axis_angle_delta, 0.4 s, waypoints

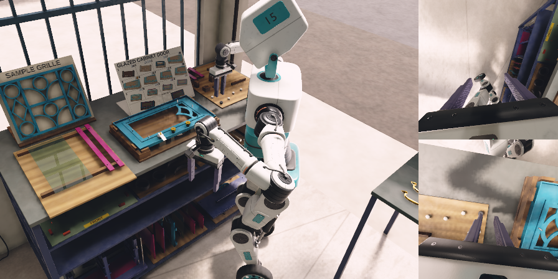R 316 -372 91, 0 1 -100, 65 76 1, 33. L 260 419 169, 0 0 -100, 94 -35 0, 95. Base. Camera 114 1371 1123, 11 -78 -61, -98 -17 4

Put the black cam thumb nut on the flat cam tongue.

right position: -1.2 -2.7 -4.7; rotation: -0.58 0.29 0.77 0.7
left position: 0.0 0.0 0.0; rotation: 0.98 0.18 -0.07 0.1
base: 0.0 0.0 0.0
